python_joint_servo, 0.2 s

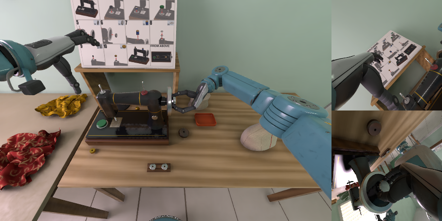R joints 88 18 -80 39 148 -99 144, 565 -40 207, 0 100 -1, -86 0 -51, 33, tips 16 23 124, 24 71 126, 6 70 126. L joints 107 77 -77 134 50 -49 56, 534 236 368, 56 -18 -81, -77 26 -58, 96, tips 15 32 111, 21 -124 111, 4 -125 112. Torso joints 225. Base. Head 0 46. Camera 184 0 540, 70 0 -72, 0 -100 0
right.servo_j([1.528, 0.315, -1.405, 0.689, 2.580, -1.726, 2.520])
right.gripper.move(0.033)
right.move_thumb(0.016, 0.023, 0.124)
right.move_index(0.024, 0.071, 0.126)
right.move_middle(0.006, 0.070, 0.126)
left.servo_j([1.873, 1.348, -1.344, 2.336, 0.875, -0.861, 0.969])
left.gripper.move(0.096)
left.move_thumb(0.015, 0.032, 0.111)
left.move_index(0.021, -0.124, 0.111)
left.move_middle(0.004, -0.125, 0.112)
torso.move(0.225)
base.move(0.000, 0.000, 0.000)
head.move(0.001, 0.799)

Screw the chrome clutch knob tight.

right.servo_j([1.528, 0.432, -1.389, 0.939, 2.472, -1.535, 2.408])
right.gripper.move(0.035)
right.move_thumb(0.016, 0.021, 0.124)
right.move_index(0.024, 0.072, 0.126)
right.move_middle(0.006, 0.071, 0.126)
left.servo_j([1.873, 1.347, -1.343, 2.337, 0.874, -0.863, 0.971])
left.move_index(0.022, -0.125, 0.110)
